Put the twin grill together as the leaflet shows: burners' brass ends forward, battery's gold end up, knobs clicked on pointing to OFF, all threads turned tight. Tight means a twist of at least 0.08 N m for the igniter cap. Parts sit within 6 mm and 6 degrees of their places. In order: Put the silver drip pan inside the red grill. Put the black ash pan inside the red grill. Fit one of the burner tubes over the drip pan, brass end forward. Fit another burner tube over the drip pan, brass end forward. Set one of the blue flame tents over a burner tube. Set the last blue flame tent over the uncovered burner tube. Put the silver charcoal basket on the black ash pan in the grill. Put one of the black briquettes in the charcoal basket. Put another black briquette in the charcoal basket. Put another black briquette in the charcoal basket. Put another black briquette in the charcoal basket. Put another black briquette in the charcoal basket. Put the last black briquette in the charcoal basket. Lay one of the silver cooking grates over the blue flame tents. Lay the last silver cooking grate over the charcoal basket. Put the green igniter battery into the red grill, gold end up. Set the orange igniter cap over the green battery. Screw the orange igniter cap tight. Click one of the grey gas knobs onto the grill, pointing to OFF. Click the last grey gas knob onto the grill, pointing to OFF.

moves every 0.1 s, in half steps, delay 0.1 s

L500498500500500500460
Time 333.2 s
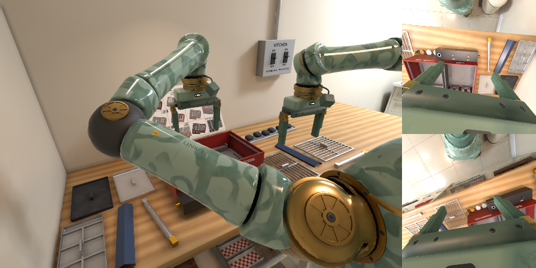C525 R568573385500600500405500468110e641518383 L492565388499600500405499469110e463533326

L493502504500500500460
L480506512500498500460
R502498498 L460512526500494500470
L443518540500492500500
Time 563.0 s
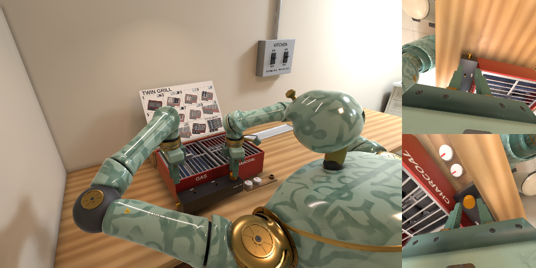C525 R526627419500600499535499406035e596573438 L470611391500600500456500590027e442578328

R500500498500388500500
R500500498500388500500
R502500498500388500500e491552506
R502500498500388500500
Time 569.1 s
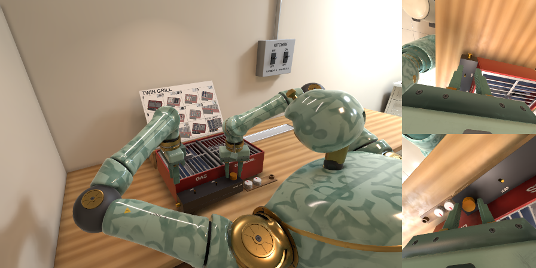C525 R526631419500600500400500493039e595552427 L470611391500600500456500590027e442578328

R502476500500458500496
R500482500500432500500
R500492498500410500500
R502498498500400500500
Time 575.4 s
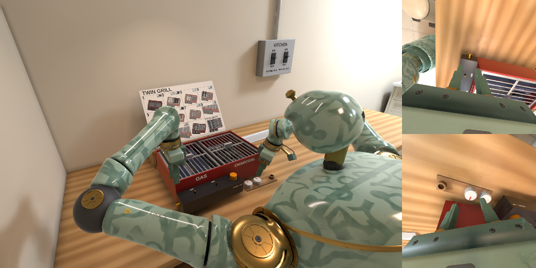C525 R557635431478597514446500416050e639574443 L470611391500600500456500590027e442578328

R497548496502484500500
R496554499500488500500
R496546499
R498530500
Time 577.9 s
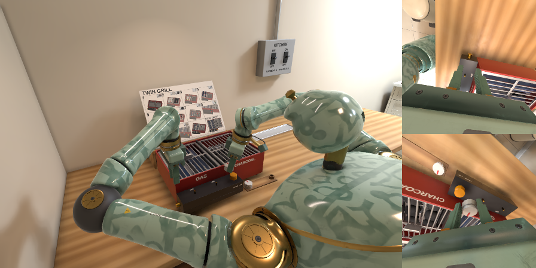C525 R515618411477597509467500406035e598560434 L470611391500600500456500590027e442578328

R450500475
R471500486500498502500
R486500493
R493500497
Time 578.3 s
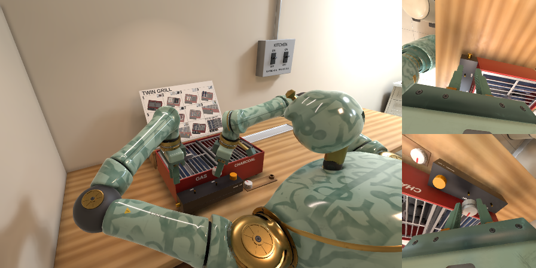C525 R510618408476597508468500405035e590561431 L470611391500600500456500590027e442578328

hold
hold
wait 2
R502498498500498500500
hold
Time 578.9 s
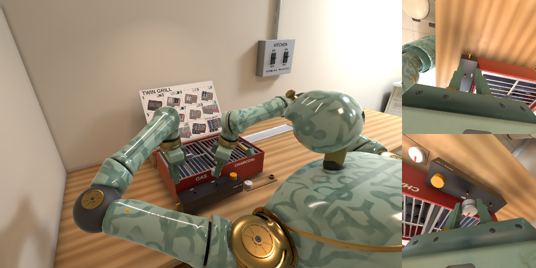C525 R509618408476597508469500405035e590561431 L470611391500600500456500590027e442578328

hold
R500500500
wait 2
R502510500500506500500
R502522500500510500500
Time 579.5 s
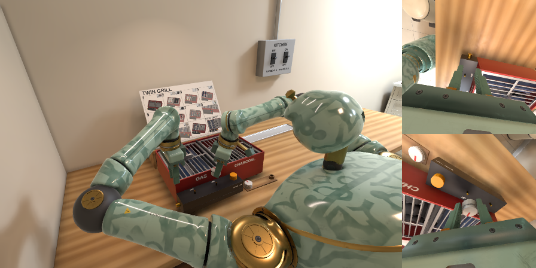C525 R509618408476597508469500405035e590562431 L470611391500600500456500590027e442578328

R500534502500514502500
R500540502500516502500
R502532500500512500500
R502522500500508500500
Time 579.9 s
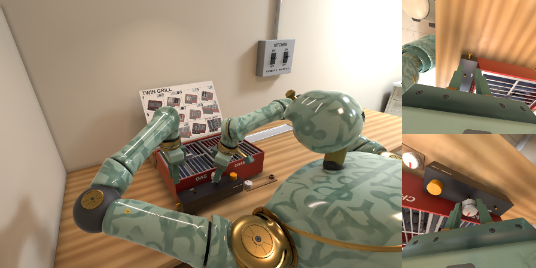C525 R509626408476597511459500409035e589564431 L470611391500600500456500590027e442578328

R500514500500504500500
R500510500
R500508500
R502512500
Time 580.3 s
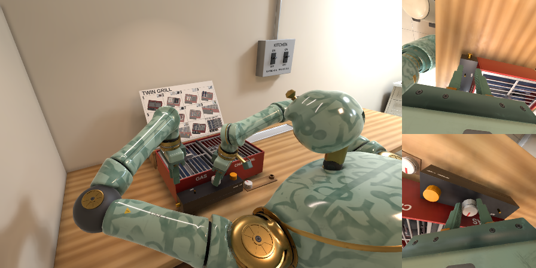C525 R509629408476596511456500410035e588565431 L470611391500600501456500590027e442578328

hold
hold
hold
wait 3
R502504500
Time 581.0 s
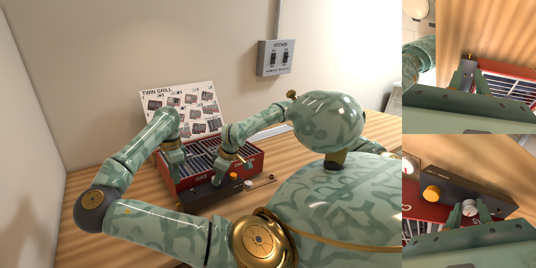C525 R509629408476596512456500410035e588565431 L470611391500600501456500590027e442578328

R502496500
R502494500
R502494498
R502500498
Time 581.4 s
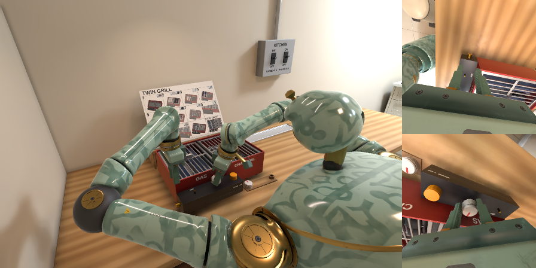C525 R509628408477597511456500410035e588564431 L470611391500600500456500590027e442578328

R500506498
R500508500
R502508500
hold
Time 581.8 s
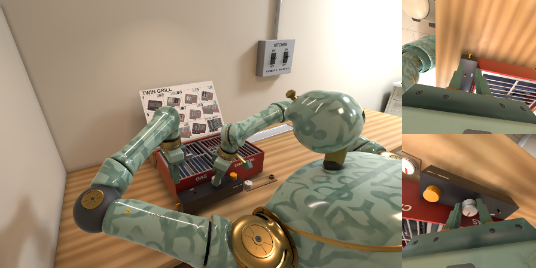C525 R509629408476597511456500410035e588565431 L470611391500600501456500590027e442578328

hold
hold
R500498500
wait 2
R500508500
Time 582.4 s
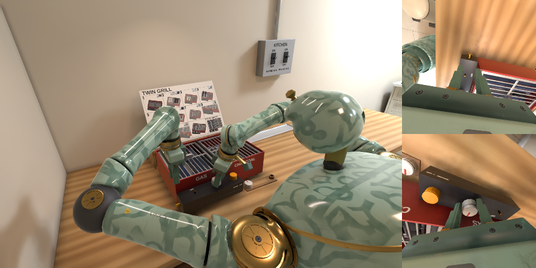C525 R509630408477597511456500410035e588565431 L470611391500600500456500590027e442578328

R500516500
R500516500
R500512500
R500516500
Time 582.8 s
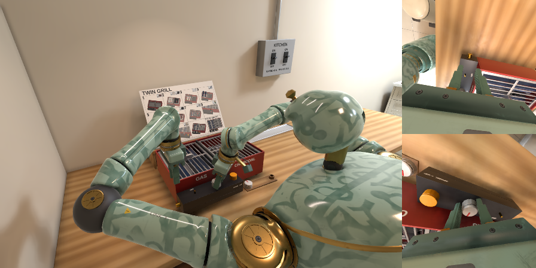C525 R509632408476596512456500410035e588566432 L470611391500600501456500590027e442578328

R500518500
R500518502
hold
R500510502
R500504500
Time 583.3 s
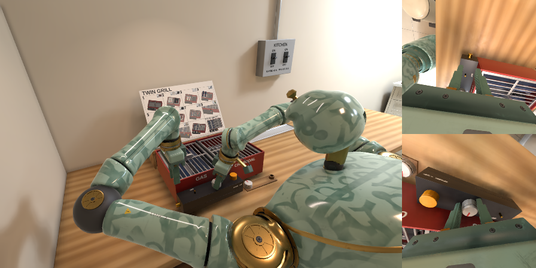C525 R509632408476596512456500410035e588567432 L470611391500600501456500590027e442578328

R500498500
R500494500
R500492500
hold
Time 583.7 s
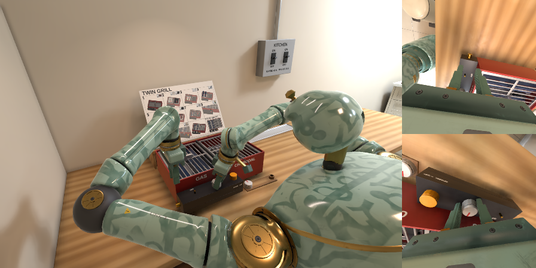C525 R509632408477597511456500410035e588566431 L470611391500600500456500590027e442578328

hold
R502498500500500500500
hold
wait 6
R502498500500500500512
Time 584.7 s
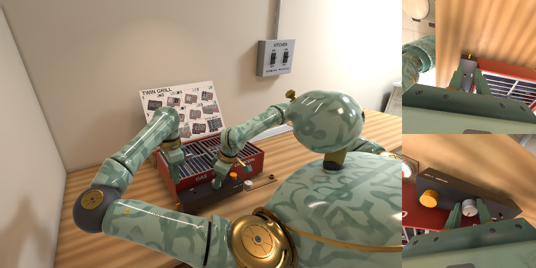C525 R509632408477597511456500410035e588566431 L470611391501600500456500590027e442578328

hold
hold
R500500498
R500496498
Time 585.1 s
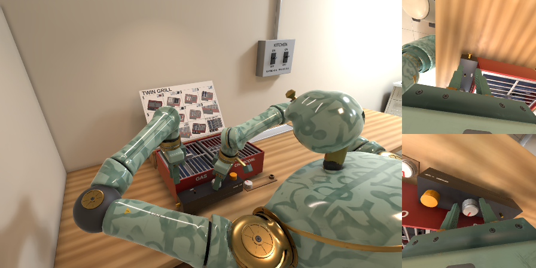C525 R510632408477597511456500410047e588566431 L470611391500600500456500590027e442578328

R500476500
R500450500
R500426500
R511416504500502502507
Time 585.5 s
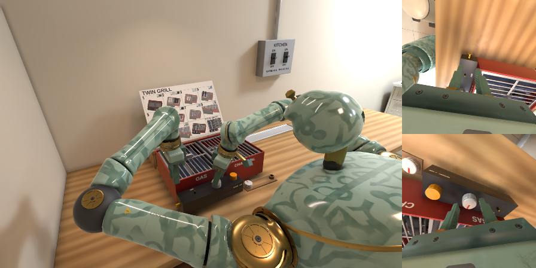C525 R509622408477597511456500410047e589561430 L470611391500600500456500590027e442578328

R549434519500510500500
R587460537500518500500
R608484550500522500500
R615506552500524498500
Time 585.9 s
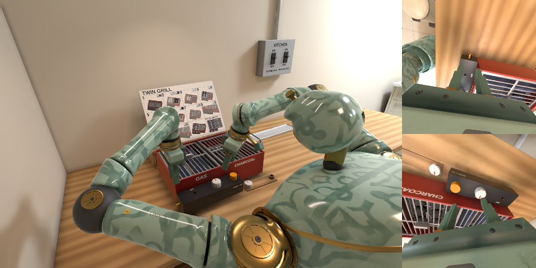C525 R525612416477596514446500416054e606554433 L470611391501600500456500590027e442578328

R608536548500524498500
R590564541500520498500
R558582525500512498500
R527584511500506498500
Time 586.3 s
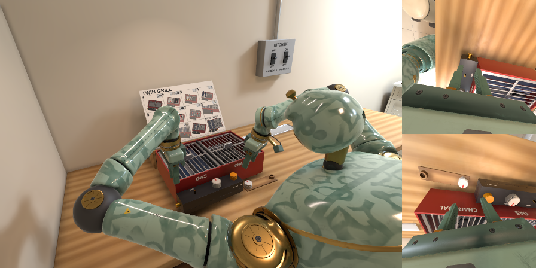C525 R545627425480596517434499425054e623559439 L470611391500600500456500590027e442578328

R509562502
R504534499
R502514498
R502506500
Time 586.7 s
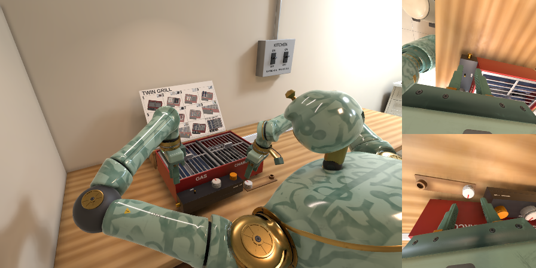C525 R545634425480597517434500425054e622563441 L470611391500600500456500590027e442578328

hold
hold
R500500498
hold
hold
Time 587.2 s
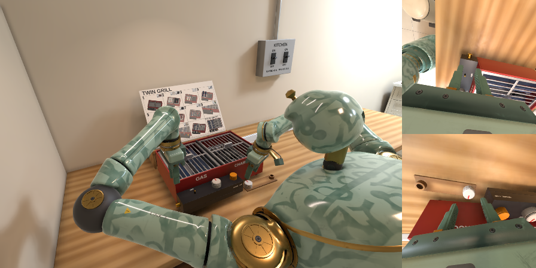C525 R545634425480597517434500425054e622564441 L470611391500600500456500590027e442578328

R502502500
R500516500500492500500
R496534501500484500500
R495548503500484500500
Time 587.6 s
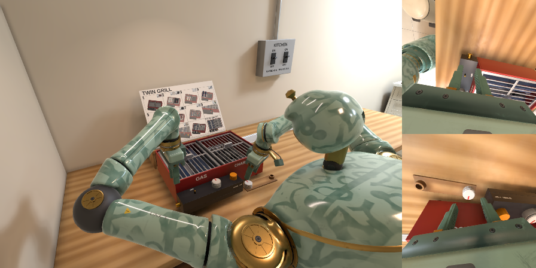C525 R545638425480597516438500421054e622567442 L470611391500600500456500590027e442578328

R495554503500490500500
R496544503
R498530500
R498514500
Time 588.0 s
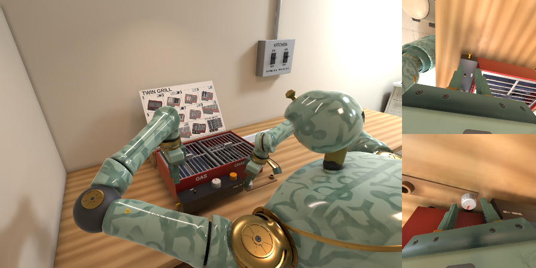C525 R544647426479597515442500419054e620574445 L470611391500600500456500590027e442578328

R500504500502500500460
R500500500500500500460
R500498500500500500461
hold
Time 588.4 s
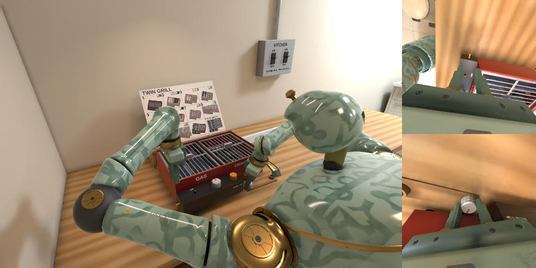C525 R543649426479597515442500419034e620575445 L470611391500600500456500590027e442578328

R502500498
hold
hold
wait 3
R500482500
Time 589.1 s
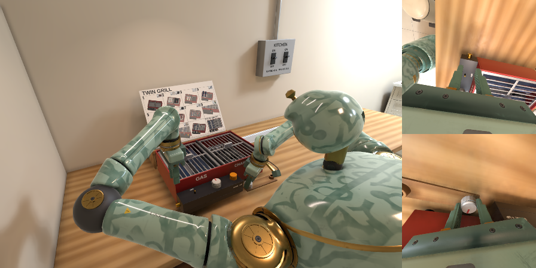C525 R544649426479597515442500419034e619575445 L470611391500600500456500590027e442578328

R500464500
R500444498
R502430498
R500420498
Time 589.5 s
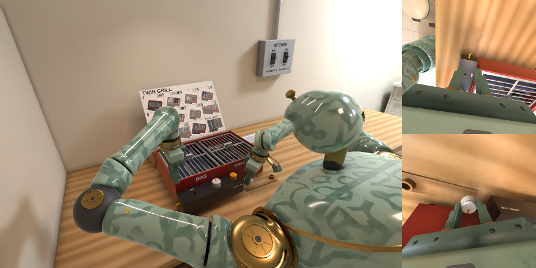C525 R543639426479597515442500419034e622567442 L470611391500600500456500590027e442578328

R495416497
R480410490500500500500
R458410482
R429432473500502500500
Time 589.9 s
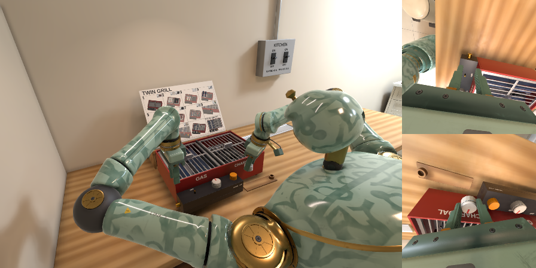C525 R540620425479597515442500419034e619556437 L470611391500600500456500590027e442578328

R407460464500504500500
R396482460500504502500
R396496460500504502500
R409500465
